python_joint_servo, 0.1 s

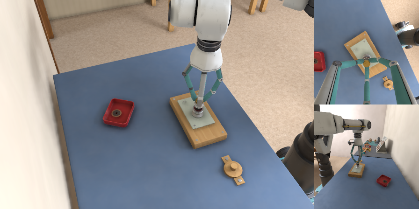R joints 104 44 -89 111 -83 94 124, 463 -109 97, 0 0 -100, -56 83 0, 18, tips 0 -16 199, 15 5 200, -12 9 199. Torso joints 257. Camera 748 445 759, -18 -64 -75, -96 26 0
arm.servo_j([1.814, 0.766, -1.545, 1.939, -1.457, 1.642, 2.160])
arm.gripper.move(0.018)
arm.move_thumb(0.000, -0.016, 0.199)
arm.move_index(0.015, 0.005, 0.200)
arm.move_middle(-0.012, 0.009, 0.199)
torso.move(0.257)

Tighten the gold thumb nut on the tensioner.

arm.servo_j([1.815, 0.767, -1.545, 1.941, -1.456, 1.643, 2.164])
arm.gripper.move(0.019)
arm.move_index(0.016, 0.006, 0.200)
arm.move_middle(-0.013, 0.010, 0.199)
